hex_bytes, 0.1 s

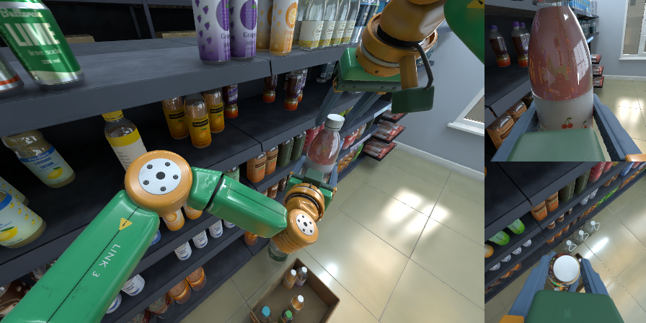R 184 158 322, 6 87 49, 99 0 -11, 42. L 191 286 331, 49 15 86, 87 1 -50, 64. Camera 1489, 0 64 77, 100 0 0

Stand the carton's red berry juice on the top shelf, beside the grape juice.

8008008008008008003AA8008008008008008005D4
